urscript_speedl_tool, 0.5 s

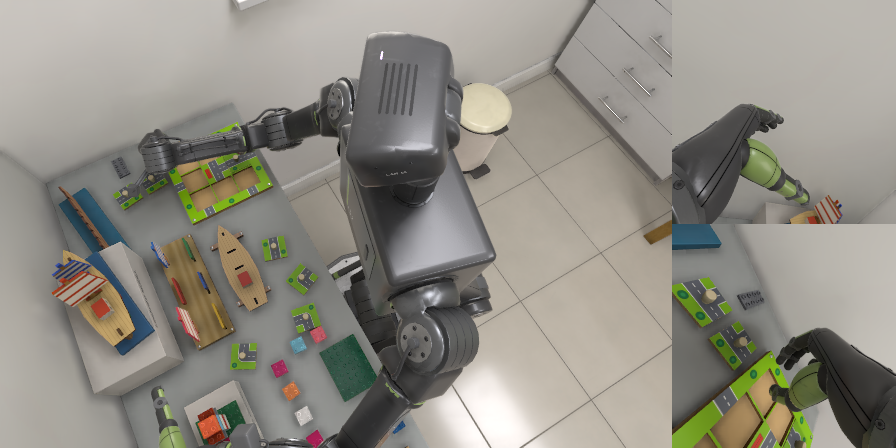R -452 1065 626, 17 95 26, -79 -3 61, 29, tips 15 25 124, 24 69 125, 6 69 126, -10 40 66, -22 40 58. L -271 625 -25, -76 28 59, 65 26 72, 96, tips 15 12 123, 21 -106 124, 4 -106 125, -13 -107 122, -28 -104 102. Base. Camera 1136, 0 93 38, 100 0 0

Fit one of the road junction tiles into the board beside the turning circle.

speedl(in_tool([0.111, 0.047, -0.005, 0.32, 0.01, -0.28]), a=5) # right
rq_move(176) # right
set_thumb([0.000, 0.000, 0.000]) # right
set_index([0.000, 0.000, 0.000]) # right
set_middle([0.000, 0.000, 0.000]) # right
set_ring([0.000, 0.000, 0.000]) # right
set_little([0.001, -0.002, 0.004]) # right
speedl(in_tool([0.000, 0.000, 0.000, 0.00, 0.00, 0.00]), a=5) # left
rq_move(0) # left
set_thumb([0.000, 0.000, 0.000]) # left
set_index([0.000, 0.000, 0.000]) # left
set_middle([0.000, 0.000, 0.000]) # left
set_ring([0.000, 0.000, 0.000]) # left
set_little([0.000, 0.000, 0.000]) # left
set_base([0.000, 0.000, 0.000])
